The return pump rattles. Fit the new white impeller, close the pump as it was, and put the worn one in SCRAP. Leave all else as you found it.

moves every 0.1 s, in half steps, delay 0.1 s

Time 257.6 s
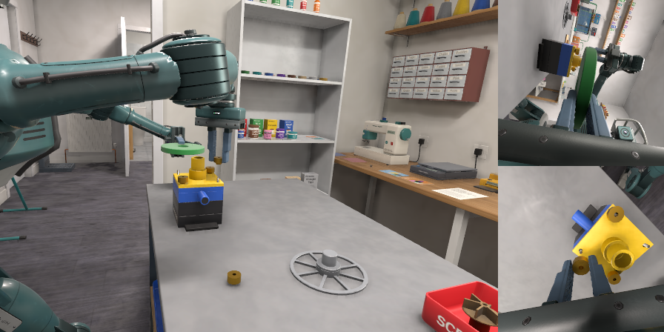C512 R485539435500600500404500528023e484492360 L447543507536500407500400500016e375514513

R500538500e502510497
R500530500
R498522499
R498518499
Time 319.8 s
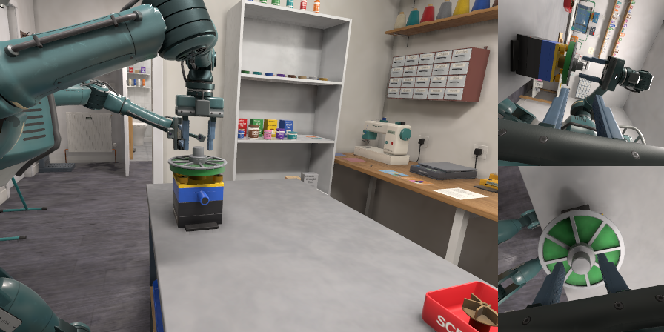C512 R471532441500600500593500536049e476475366 L453533491536500407500400500042e369505514

R496444443500500500540 L493492517500500500540
R494460418500500500540 L493492517500500500540
R494476408500500500540 L493492517500500500540
R495486411500500500534 L493492517500500500533
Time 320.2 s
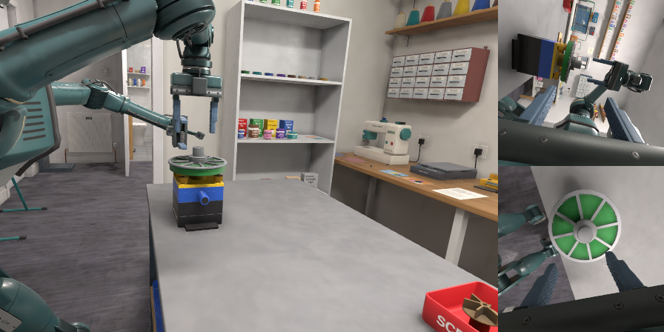C512 R470520430500600500593500536076e477469355 L452531495536500407500400500078e369505515

R495492421 L495492518
R495494431e500494434 L495492518
R494494442 L493494517
R495496452 L493494517
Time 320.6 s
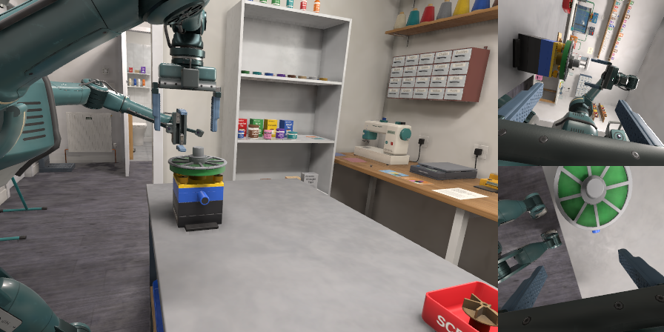C512 R469518411500600501593499536110e478468335 L450529499536500407500400500110e369505515

R497498466 L495496514
L498498506
hold
hold
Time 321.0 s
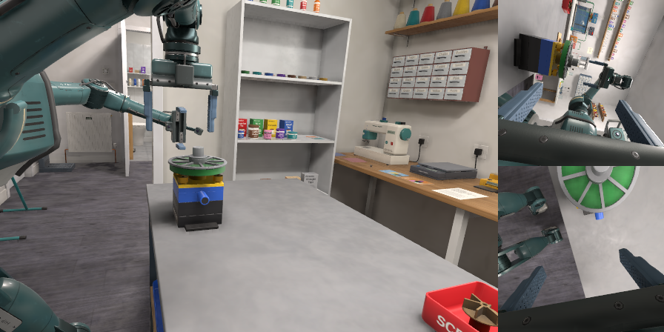C512 R469517405500600501593500536110e478468331 L449528502536500407500400500110e369505515

hold
hold
hold
hold
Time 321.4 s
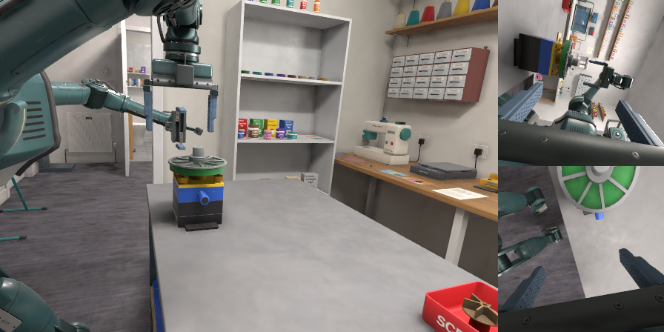C512 R469517405500600500593500536110e478468331 L449528502536500407500400500110e369505515

hold
hold
hold
hold
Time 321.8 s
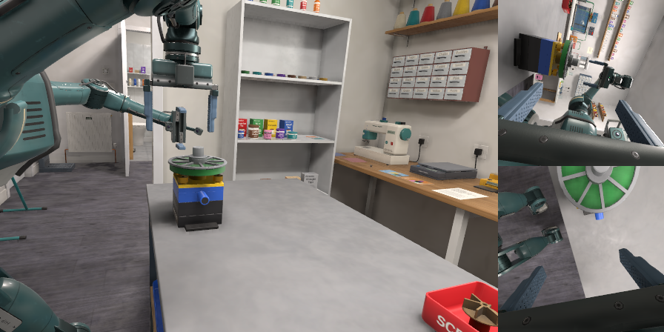C512 R469517405500600500593500536110e478468331 L449528502536500407500400500110e369505515

done
